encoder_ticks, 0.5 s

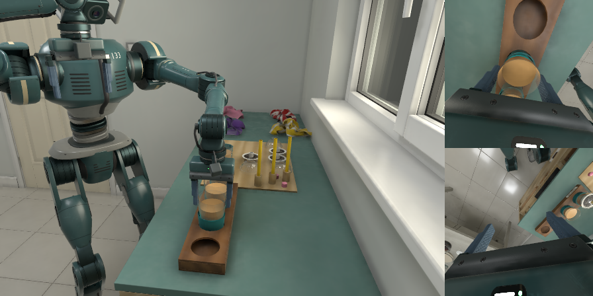R joints 123 38 -90 112 -58 99 -103, 350 -121 392, 0 0 -100, 0 100 0, 110. L joints 81 13 -91 54 -95 83 -5, 586 94 106, -1 0 -100, -74 -68 1, 77. Torso joints 410. Base. Camera 1137 -350 530, -71 61 -36, 65 76 1
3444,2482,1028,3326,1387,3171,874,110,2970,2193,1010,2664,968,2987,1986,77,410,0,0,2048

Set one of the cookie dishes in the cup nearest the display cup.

3444,2481,1028,3326,1387,3171,874,110,2967,2189,1009,2658,967,2984,1983,91,410,0,0,2048
